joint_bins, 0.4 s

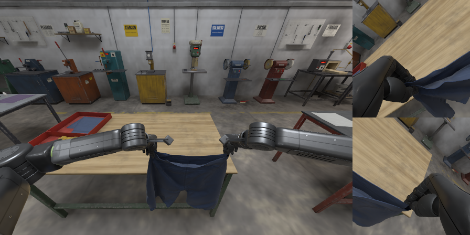R joints 107 62 -112 123 59 -62 67, 452 -238 1063, 0 0 -100, 100 5 0, 0, tips 10 50 122, 21 45 124, 1 55 128, -13 47 122, -28 49 109. L joints 80 39 -80 120 50 -88 75, 451 102 1062, 0 0 -100, -100 5 0, 0, tips 16 -39 125, 22 -51 126, 3 -48 125, -12 -47 122, -27 -49 109. Torso joints 383. Base. Camera 82 -2 1497, 84 -1 -54, -1 -100 0

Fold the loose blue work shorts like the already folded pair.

125 128 132 128 128 126 127 0 128 128 128 128 128 128 128 128 128 128 128 128 128 128 128 124 127 133 127 127 126 125 0 128 128 128 128 128 128 128 128 128 128 128 128 128 128 128 126 128 128 128
